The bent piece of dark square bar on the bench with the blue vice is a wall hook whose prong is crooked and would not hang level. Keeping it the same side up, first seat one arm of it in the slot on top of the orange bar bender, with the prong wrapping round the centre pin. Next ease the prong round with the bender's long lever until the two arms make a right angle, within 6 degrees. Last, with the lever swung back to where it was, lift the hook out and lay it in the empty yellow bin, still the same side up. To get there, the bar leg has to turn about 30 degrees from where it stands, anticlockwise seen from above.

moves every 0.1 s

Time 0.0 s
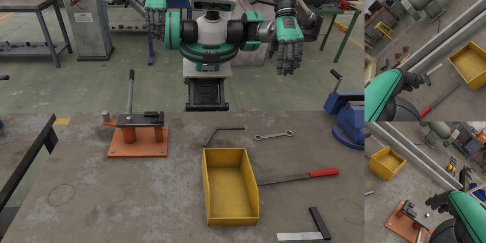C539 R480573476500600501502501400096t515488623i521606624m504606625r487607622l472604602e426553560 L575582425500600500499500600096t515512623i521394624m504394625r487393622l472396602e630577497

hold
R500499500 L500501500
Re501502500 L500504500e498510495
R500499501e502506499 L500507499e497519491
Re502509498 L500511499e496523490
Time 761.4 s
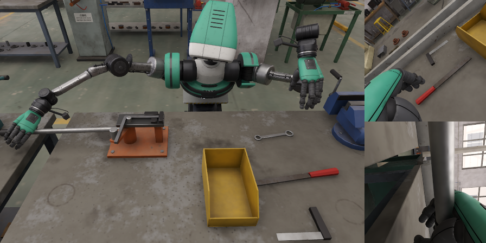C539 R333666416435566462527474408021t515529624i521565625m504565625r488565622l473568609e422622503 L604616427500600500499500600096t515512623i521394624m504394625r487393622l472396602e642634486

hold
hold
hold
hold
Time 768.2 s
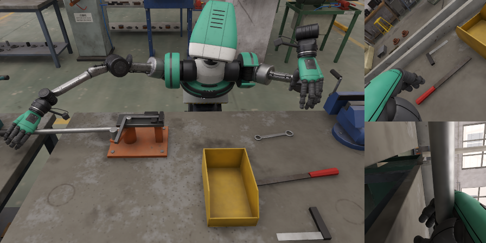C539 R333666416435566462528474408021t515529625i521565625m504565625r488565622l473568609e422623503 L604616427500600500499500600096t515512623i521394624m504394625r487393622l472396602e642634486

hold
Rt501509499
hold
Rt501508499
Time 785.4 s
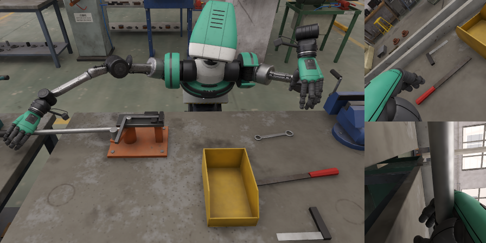C539 R334666415436566461529473408021t515528625i521565625m504565625r488565622l473568609e422624502 L604616426500600500499500600096t515512623i521394624m504394625r487393622l472396602e642634486

hold
hold
hold
Rt502511498
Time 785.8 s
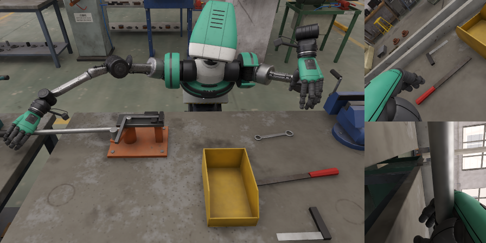C539 R334666415436566461529473408021t515528625i521565625m504565625r488565622l473568609e422624502 L604616426500600500499500600096t515512623i521394624m504394625r487393622l472396602e642634486

hold
hold
Rt501509499
R509499483
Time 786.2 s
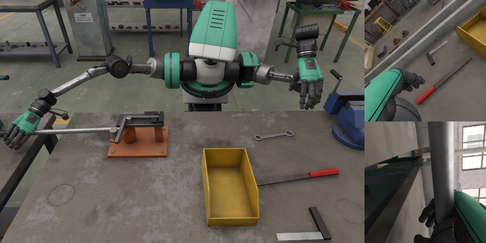C539 R334666415436566461529473408020t515530624i521565625m504565625r488565622l473568609e422624502 L604616426500600500499500600096t515512623i521394624m504394625r487393622l472396602e642634486

hold
hold
Rt502509499
hold
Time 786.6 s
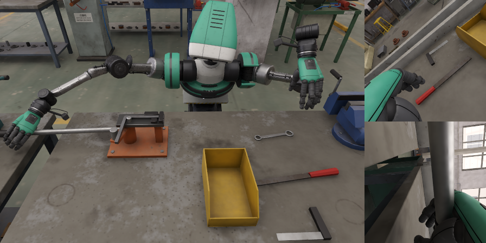C539 R334666415436566461528473408021t515529624i521565625m504565625r488565622l473568609e422624502 L604616426500600500499500600096t515512623i521394624m504394625r487393622l472396602e642634486

hold
Rt502509499
hold
hold
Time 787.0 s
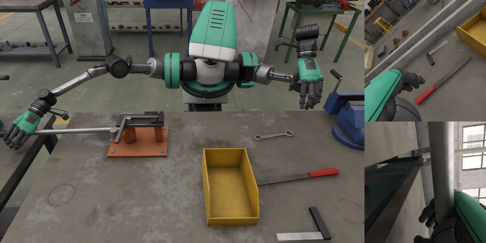C539 R334666415436566461529473408021t515529625i521565625m504565625r488565622l473568609e422624502 L604616426500600500499500600096t515512623i521394624m504394625r487393622l472396602e642634486

hold
hold
hold
hold
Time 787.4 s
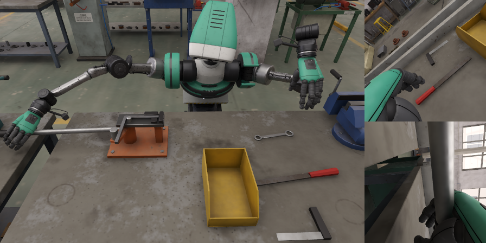C539 R334666415436566461528473408021t515529625i521565625m504565625r488565622l473568609e422624502 L604616426500600500499500600096t515512623i521394624m504394625r487393622l472396602e642634486

hold
hold
R509499483
hold
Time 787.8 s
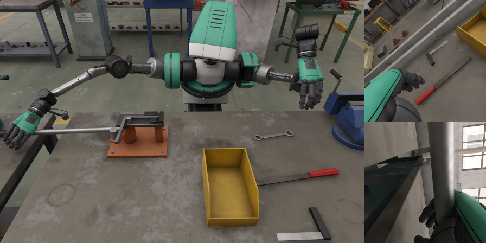C539 R334666415436566461528473408021t515529625i521565625m504565625r488565622l473568609e422624502 L604616426500600500499500600096t515512623i521394624m504394625r487393622l472396602e642634486

hold
hold
hold
hold
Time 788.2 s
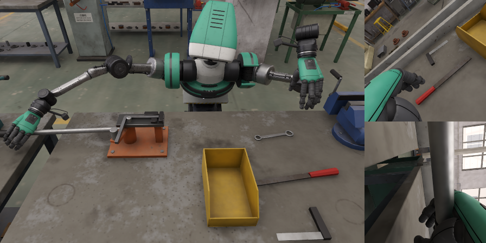C539 R334666415436566461529473408021t515529625i521565625m504565625r488565622l473568609e422624502 L604616426500600500499500600096t515512623i521394624m504394625r487393622l472396602e642634486

hold
hold
hold
hold
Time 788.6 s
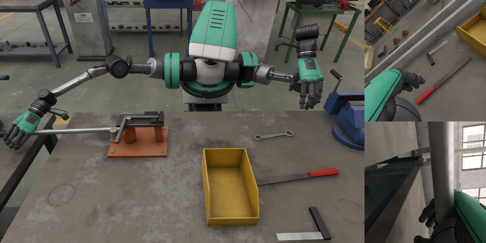C539 R334666415436566461528473408021t515529625i521565625m504565625r488565622l473568609e422624502 L604616426500600500499500600096t515512623i521394624m504394625r487393622l472396602e642634486

hold
hold
R509499483
hold
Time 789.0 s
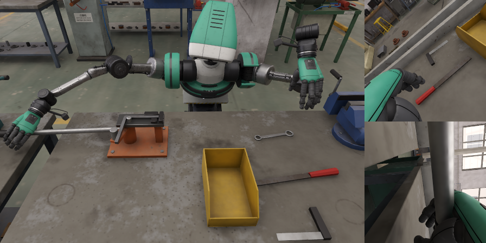C539 R334666415436566461528473408021t515529625i521565625m504565625r488565622l473568609e422624502 L604616426500600500499500600096t515512623i521394624m504394625r487393622l472396602e642634486

hold
hold
hold
hold
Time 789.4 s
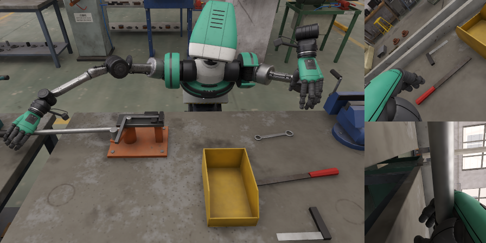C539 R334666414436566461528473408021t515529625i521565625m504565625r488565622l473568609e422624502 L604616426500600500499500600096t515512623i521394624m504394625r487393622l472396602e642634486

R509499482504505502500
hold
hold
Rt502509498
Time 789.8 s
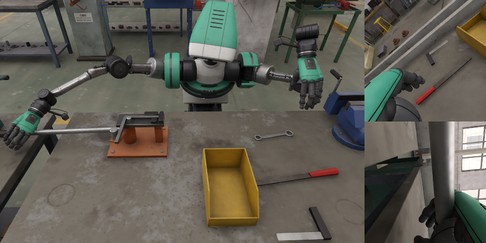C539 R334666414436566460529473408021t515529625i521565625m504565625r488565622l473568609e422624502 L604616427500600500499500600096t515512623i521394624m504394625r487393622l472396602e642634486

hold
hold
Rt502508499
hold
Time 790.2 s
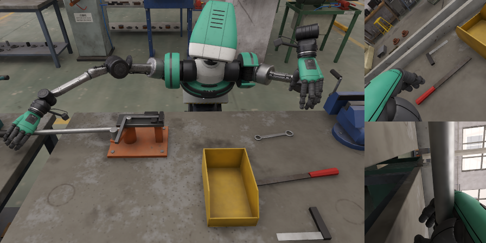C539 R334666414436566460529473408020t515530624i521565625m504565625r488565622l473568609e422624502 L604616426500600500499500600096t515512623i521394624m504394625r487393622l472396602e642634486

hold
hold
Rt502507500
hold
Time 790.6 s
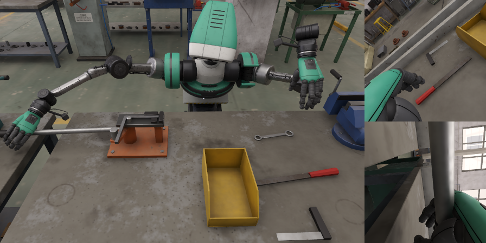C539 R334666414436566460529473408021t515529624i521565625m504565625r488565622l473568609e422624502 L604616426500600500499500600096t515512623i521394624m504394625r487393622l472396602e642634486

hold
hold
Rt502510499
hold
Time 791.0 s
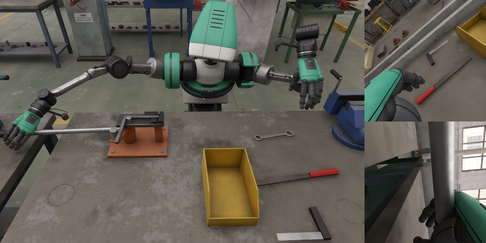C539 R334666414436566460529473408023t515527625i521565625m504565625r488565622l473568609e422624502 L604616426500600500499500600096t515512623i521394624m504394625r487393622l472396602e642634486

Rt502511498
hold
hold
hold
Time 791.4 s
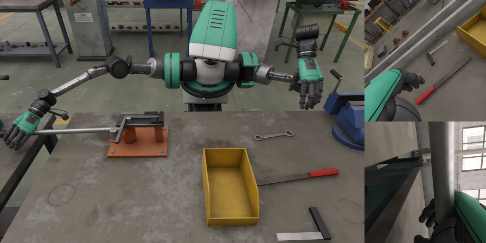C539 R334666414436566460529473408020t515530624i521565625m504565625r488565622l473568609e422624502 L604616426500600500499500600096t515512623i521394624m504394625r487393622l472396602e642634486

hold
hold
hold
Rt501508500
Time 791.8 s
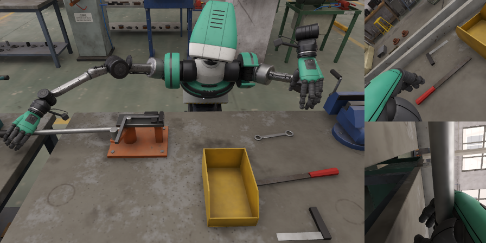C539 R334666414436566460529473408020t515530624i521565625m504565625r488565622l473568609e422624502 L604616426500600500499500600096t515512623i521394624m504394625r487393622l472396602e642634486

hold
hold
R509499482
hold
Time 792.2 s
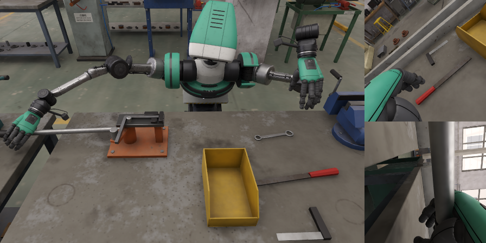C539 R334666414436566461529473408022t515527625i521565625m504565625r488565622l473568609e422624502 L604616426500600500499500600096t515512623i521394624m504394625r487393622l472396602e642634486

Rt502511498
hold
hold
hold
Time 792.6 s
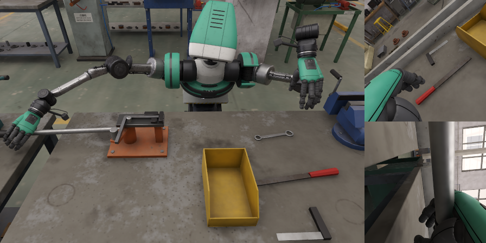C539 R334666414436566460529473408020t515530624i521565625m504565625r488565622l473568609e422624502 L604616426500600500499500600096t515512623i521394624m504394625r487393622l472396602e642634486

hold
hold
hold
R509499482t502508499
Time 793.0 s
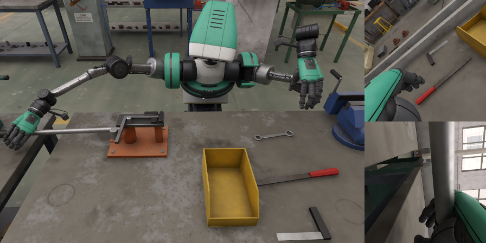C539 R334666414436566460529473408020t515530624i521565625m504565625r488565622l473568609e422624502 L604616426500600500499500600096t515512623i521394624m504394625r487393622l472396602e642634486

hold
hold
hold
hold
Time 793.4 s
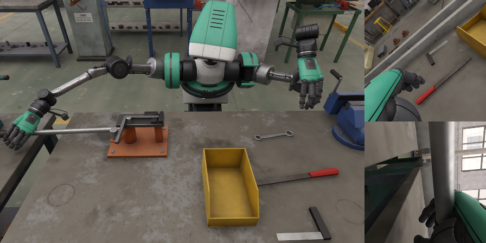C539 R334666414436566460530473408021t515529624i521565625m504565625r488565622l473568609e422624502 L604616427500600500499500600096t515512623i521394624m504394625r487393622l472396602e642634486

Rt501508499
hold
hold
hold
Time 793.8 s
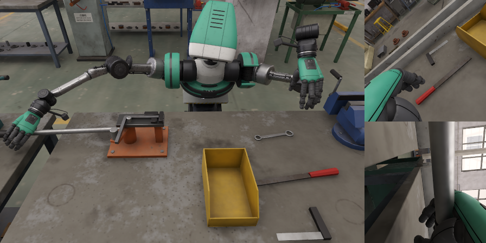C539 R334666414436566460530473408021t515529624i521565625m504565625r488565622l473568609e422624502 L604616427500600500499500600096t515512623i521394624m504394625r487393622l472396602e642634486

hold
hold
hold
hold
